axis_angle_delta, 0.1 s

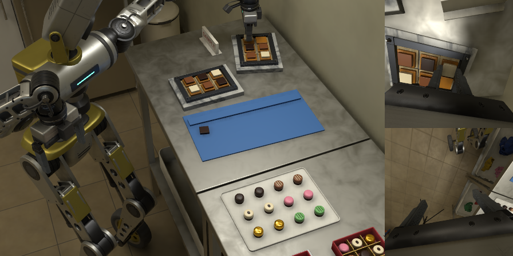R 329 -289 315, 0 0 -100, 0 100 0, 110. L 246 701 57, 0 0 -100, -62 79 0, 30. Base. Camera 1203 -875 1329, -45 57 -69, 81 59 -4

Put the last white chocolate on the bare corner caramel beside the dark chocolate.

right position: 0.0 0.0 0.0
left position: 0.0 -0.1 -0.6; rotation: 0.83 0.05 -0.56 0.1; gripper: 2.7
base: 0.0 0.0 0.0
